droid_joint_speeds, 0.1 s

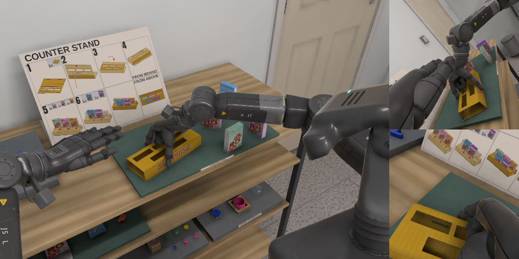R joints 109 -2 -92 59 -93 53 -129, 622 176 36, -18 34 -92, 94 35 -5, 55, tips 15 -1 126, 16 94 126, 6 45 63, -10 43 56, -22 42 51. L joints 62 74 -20 90 -51 76 133, 496 357 149, 23 -43 -87, -41 77 -49, 30, tips 55 -104 75, 27 -143 97, 4 -153 102, -17 -142 101, -39 -121 88. Torso joints 154. Base. Camera -110 377 697, 73 -32 -60, -40 -92 0

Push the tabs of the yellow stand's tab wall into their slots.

[0.00, 0.00, 0.00, 0.00, 0.00, 0.00, 0.00, 0.60, 0.000, 0.040, 0.000, 0.000, -0.030, 0.000, 0.000, 0.000, 0.000, 0.000, 0.000, 0.000, 0.000, 0.000, 0.000, 0.00, 0.00, 0.00, 0.00, 0.00, 0.00, 0.00, 0.69, 0.000, 0.000, 0.000, 0.000, 0.000, 0.000, 0.000, 0.000, 0.000, 0.000, 0.000, 0.000, 0.000, 0.000, 0.000, 0.000, 0.000, 0.000, 0.00]
